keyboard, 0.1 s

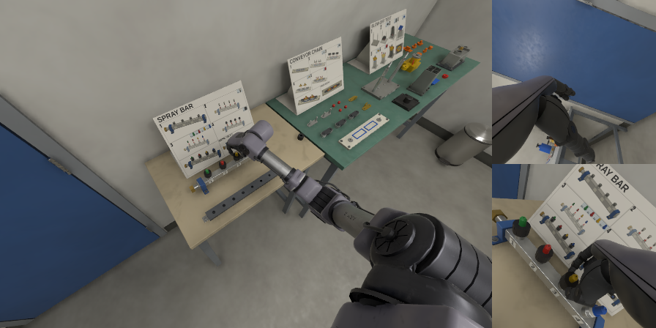R -41 714 530, 0 100 -1, -79 1 61, 12, tips 12 27 124, 22 65 125, 5 43 67, -11 40 60, -27 38 55. L -500 726 -164, -66 72 -18, 66 45 -61, 96, tips 15 12 123, 26 -105 124, 5 -106 125, -16 -106 122, -40 -102 103. Base. Head -53 56. Camera 1655, 0 83 56, 100 0 0

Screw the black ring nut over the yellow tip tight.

R> e11 x12 thumb 0 -1 1 index 0 2 2 middle 0 0 -2 ring 0 1 -2 little 0 1 -2
